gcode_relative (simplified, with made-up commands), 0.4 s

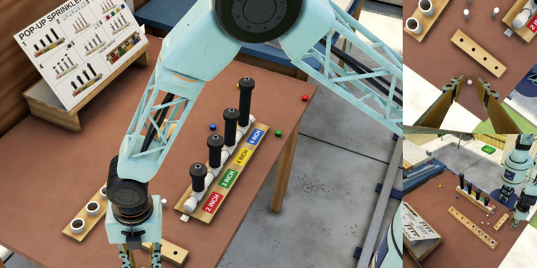R 671 361 52, 0 0 -100, -87 -50 0, 41. Camera 251 834 1109, 34 -64 -69, -88 -47 0

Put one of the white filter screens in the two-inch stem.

G91 G1 X0.1 Y0.3 Z-1.0 A0.0 B0.0 C0.0 S11.5
